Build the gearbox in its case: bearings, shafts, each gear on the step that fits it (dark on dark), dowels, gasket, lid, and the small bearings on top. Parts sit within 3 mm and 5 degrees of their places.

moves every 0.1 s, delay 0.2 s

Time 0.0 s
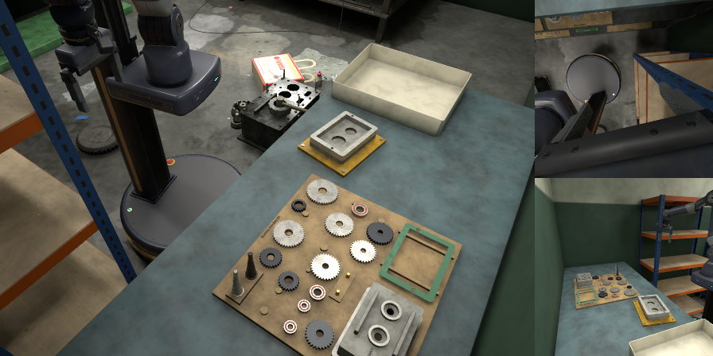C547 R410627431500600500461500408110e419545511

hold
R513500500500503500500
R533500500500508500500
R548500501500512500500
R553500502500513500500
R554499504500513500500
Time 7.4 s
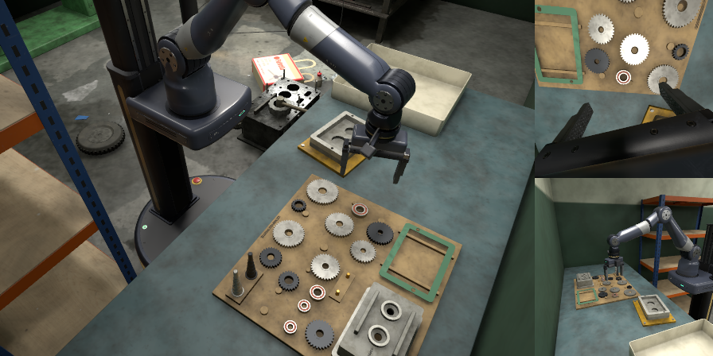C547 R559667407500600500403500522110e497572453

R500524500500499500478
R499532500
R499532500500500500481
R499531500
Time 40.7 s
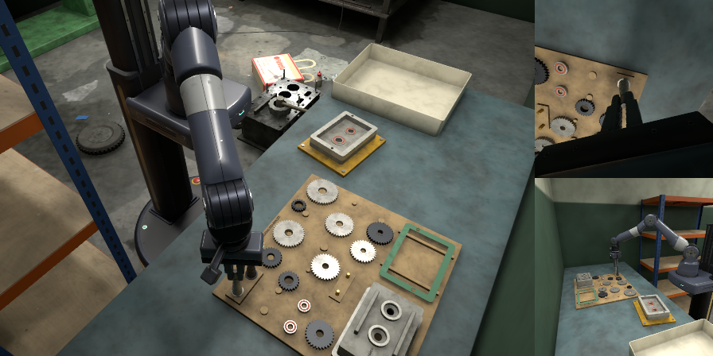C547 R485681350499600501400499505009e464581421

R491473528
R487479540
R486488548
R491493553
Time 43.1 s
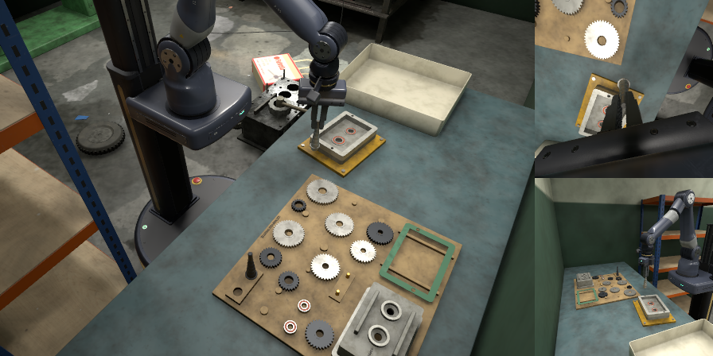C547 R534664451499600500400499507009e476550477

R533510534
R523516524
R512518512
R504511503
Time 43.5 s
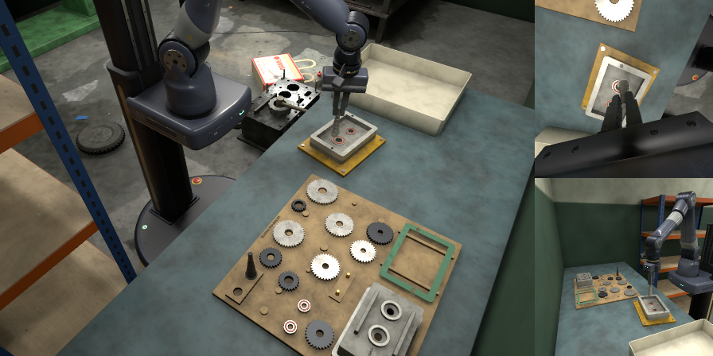C547 R550666467499600500400499508009e486554482

R500503500
hold
hold
hold
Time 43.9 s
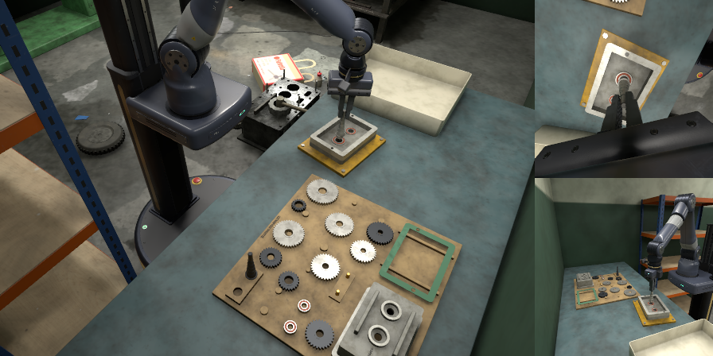C547 R553672470499600500400499508009e491557482

hold
R499499499
R499499498
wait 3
R499500500
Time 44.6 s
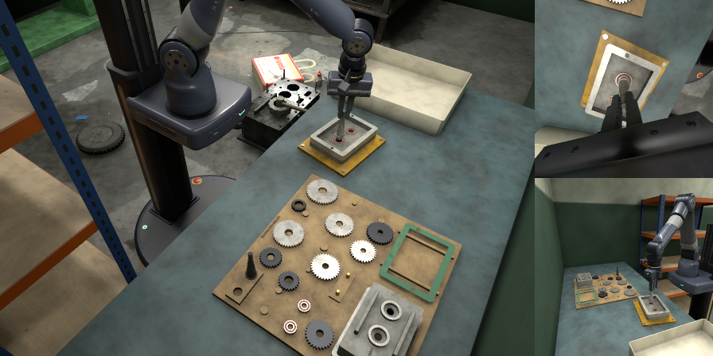C547 R553672469499600500400499508009e491557482

R498502500
R498504500
R499505500
R499505500
R499504499
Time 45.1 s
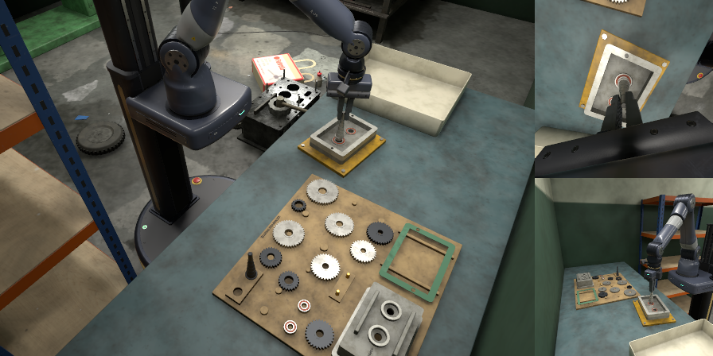C547 R553673469499600500400499508009e492557482

R499504499
R499505500
R499504500
hold
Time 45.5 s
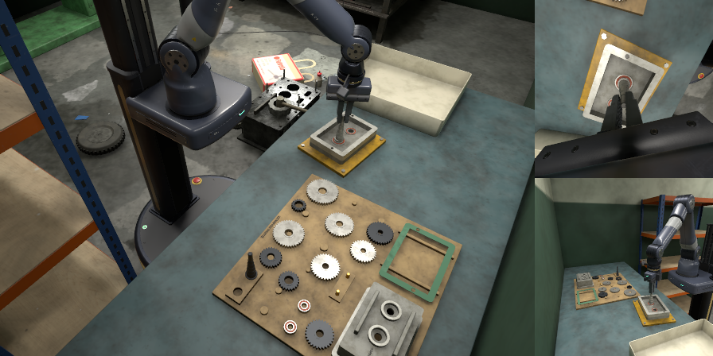C547 R553676469499600500400499508009e493558482

hold
hold
R499499500500500500510
R499499500500500500507
hold
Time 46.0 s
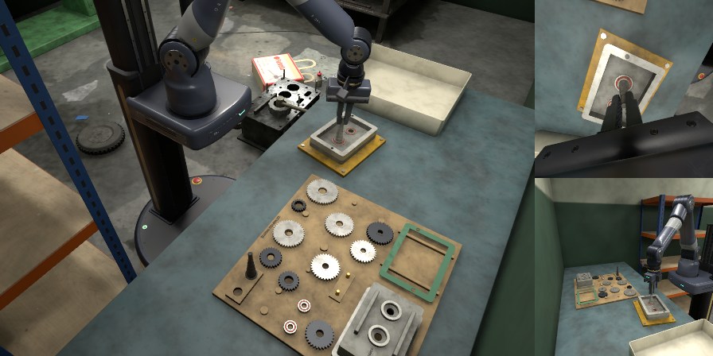C547 R553677469499600500400499508009e494559482

hold
R498493499
R498483499
R494474492
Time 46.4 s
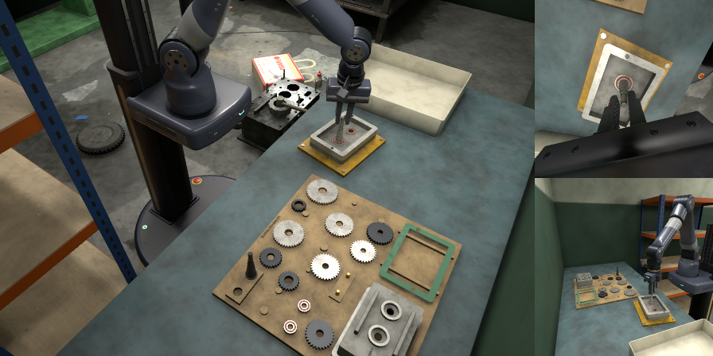C547 R553677469499600500400499508016e494559482

R487469479
R480472467
R476481459
R474490455500500500503
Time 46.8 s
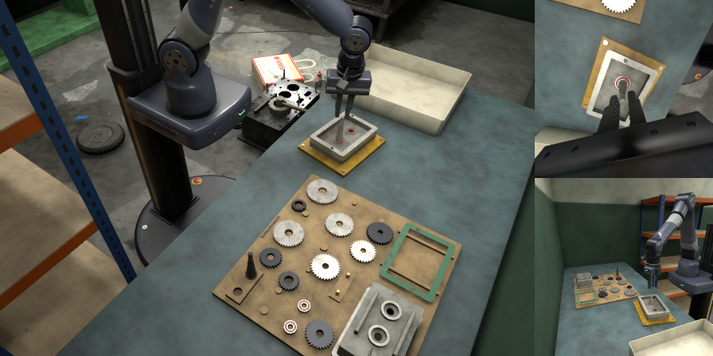C547 R549665463500600500400500508016e484553480

R473495454
R472498453500499500500
R473500454
R473500454
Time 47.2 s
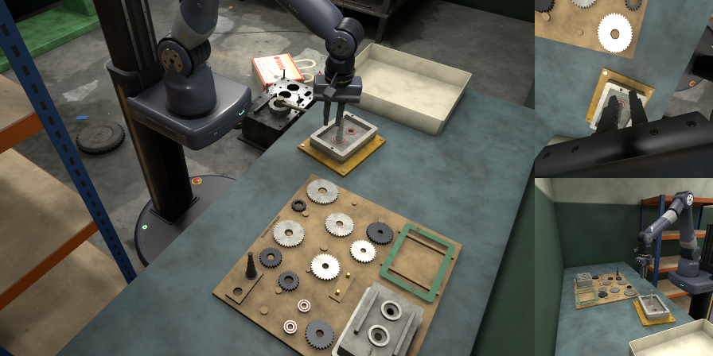C547 R538661444500600501400500507019e478552474

R474500454
R473500454499500500503
R473500454
R473500454
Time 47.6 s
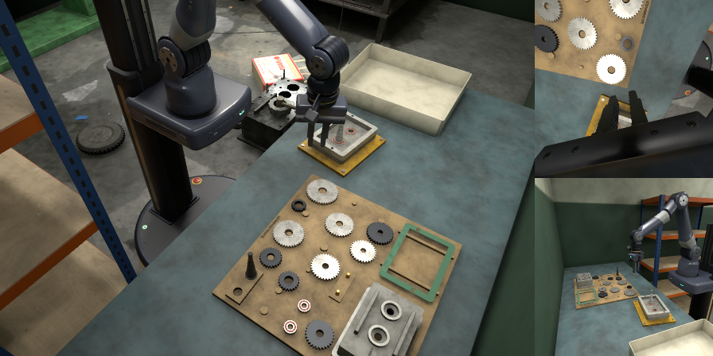C547 R527662424500600501400500507019e474553466

R474501454500499501500
R474501454
R473501454
R473500455499500500503
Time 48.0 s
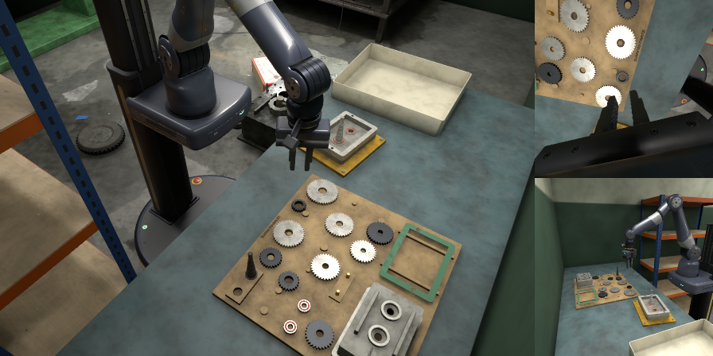C547 R518662407500600501400500506022e473555459

R473500454
R473501455
R473502454500499500500
R474505456
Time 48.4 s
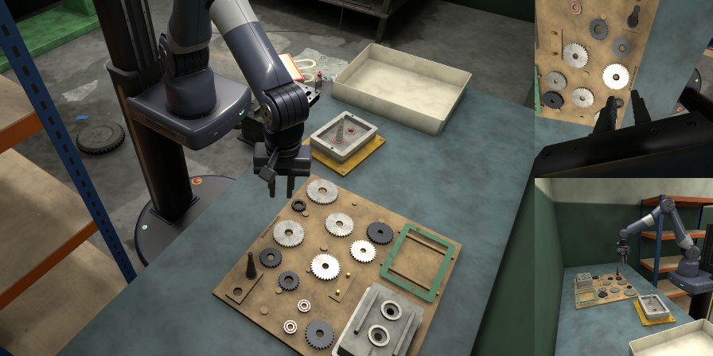C547 R505662384500600501400500506025e469560445

R475510457
R479514464499500500503
R486518477
R493515489
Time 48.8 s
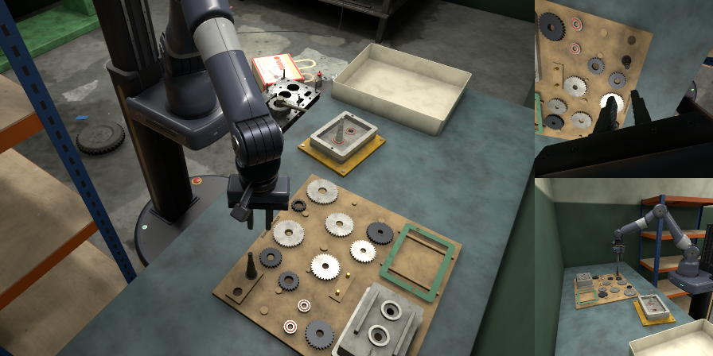C547 R494666365500600502400500505025e466569433

hold
hold
R500499501
hold
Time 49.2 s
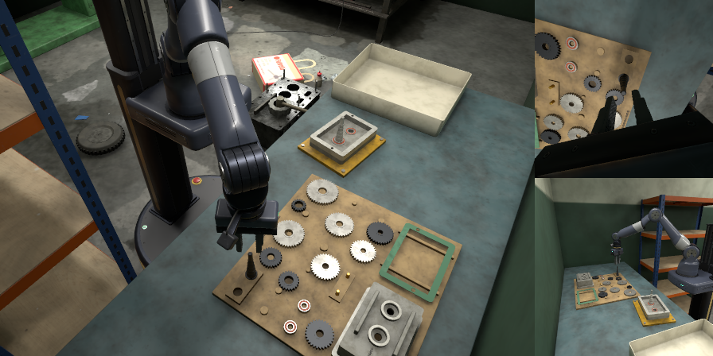C547 R492671360500600501400500505028e466572430

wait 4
R500499502
hold
hold
hold
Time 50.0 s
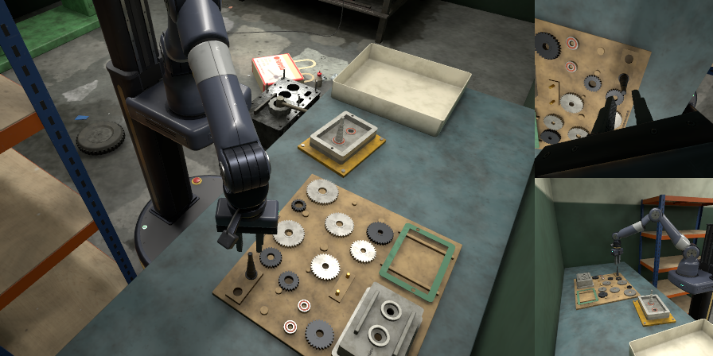C547 R492671361500600501400500505028e466572430

R499506501
R500513501
R500517501
R500517500
R499515500
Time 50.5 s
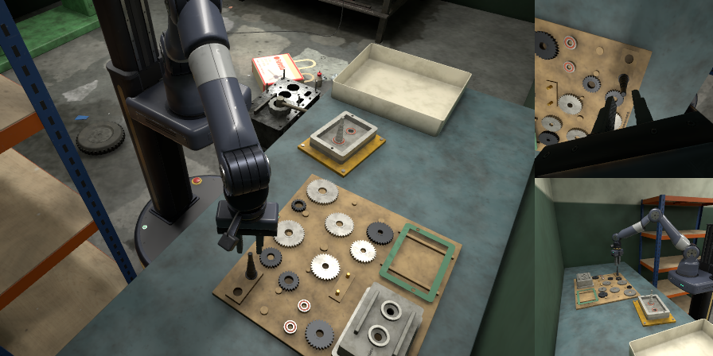C547 R492675361500600501400500505028e467573428

R499513501
R499507501
hold
hold
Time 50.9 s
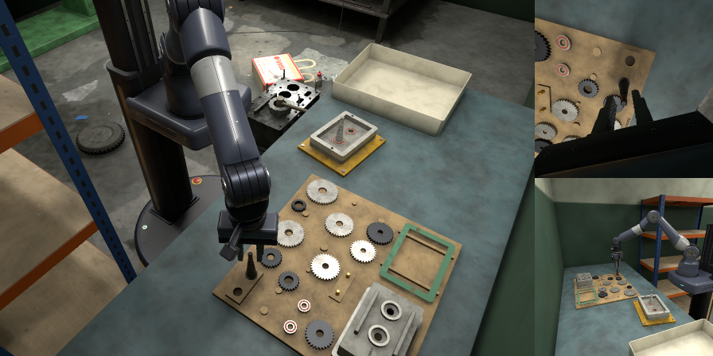C547 R492680361500600501400500505028e467575427

R500500501500500500472
hold
hold
hold
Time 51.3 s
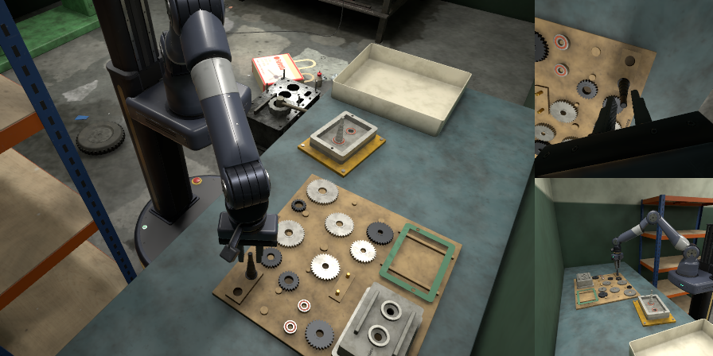C547 R492681361500600501400500505021e467576426

hold
hold
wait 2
R500488501
R501477503
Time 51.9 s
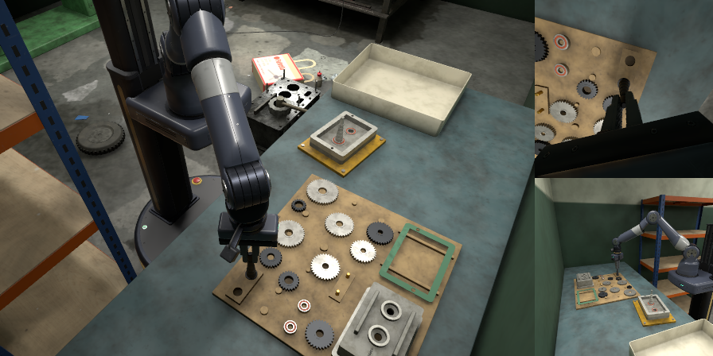C547 R492681361500600501400500505009e468576426

R510472514
R521474527
R530480538
R533487543
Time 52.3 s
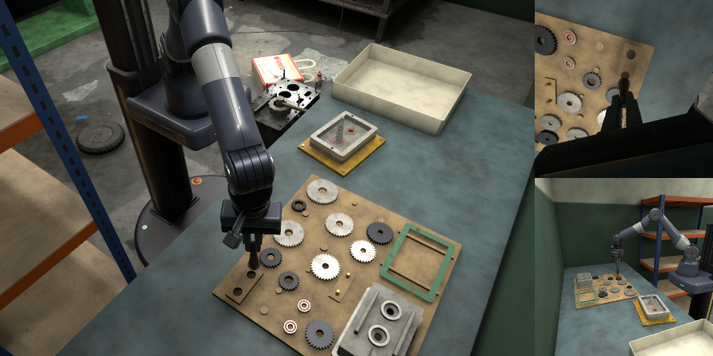C547 R496672366500600501400500505009e468569433

R534492544
R535494544500501500500
R535496545
R535496545
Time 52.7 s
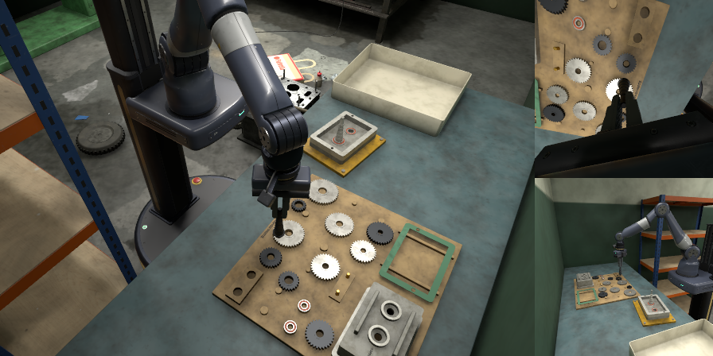C547 R509668382500600500400500505009e472564442

R534496544
R534496545
R534497545
R535496545
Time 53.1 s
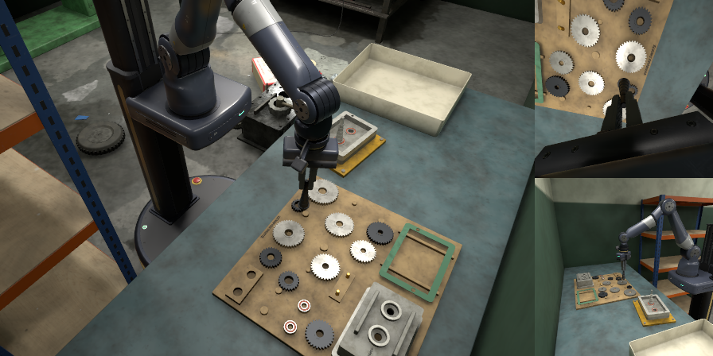C547 R526667404499600500400499506009e479559454

R534497545
R533497545501501500500
R533497546
R531496545
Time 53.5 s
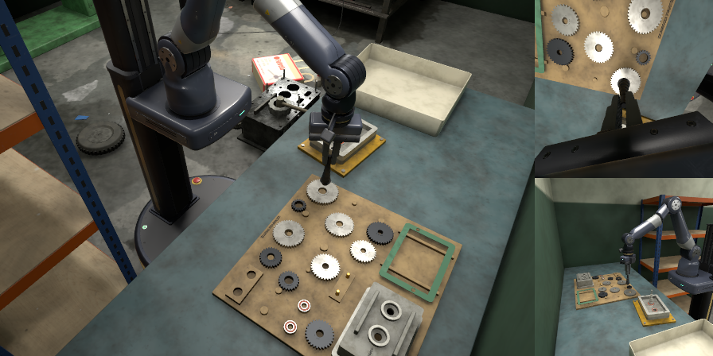C547 R539666421499600500400499506009e483558461

R530496546500500499500
R530496547
R527497548
R525497550500501500500
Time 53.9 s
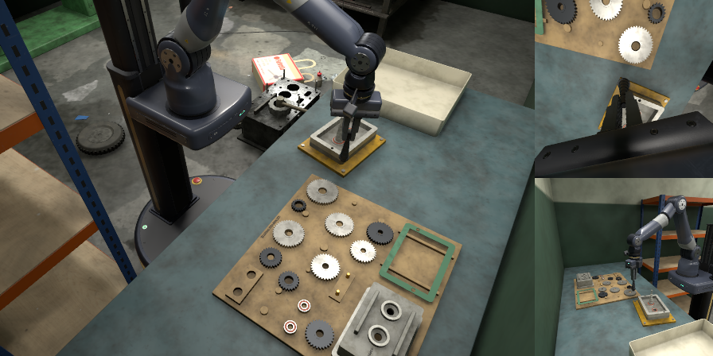C547 R553665441499600500400499507009e489558469

R519497551
R513498553
R505503552
R501510548
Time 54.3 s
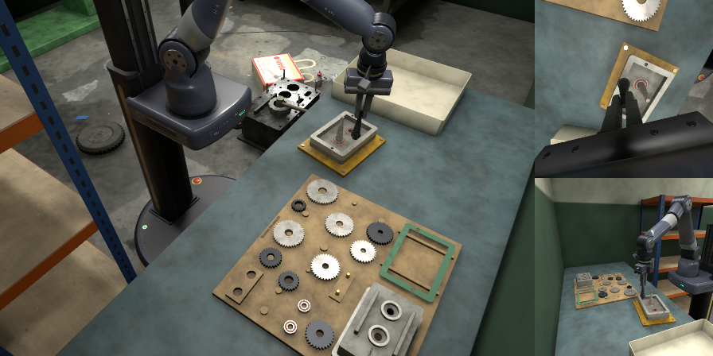C547 R563664463499600500400499507009e494559479

R499517533
R499520515
R499513503
hold
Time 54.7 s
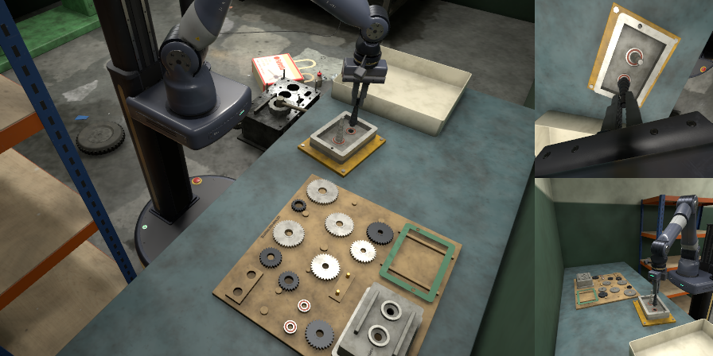C547 R564670480499600500400499507009e497560487

R498499499
hold
hold
hold
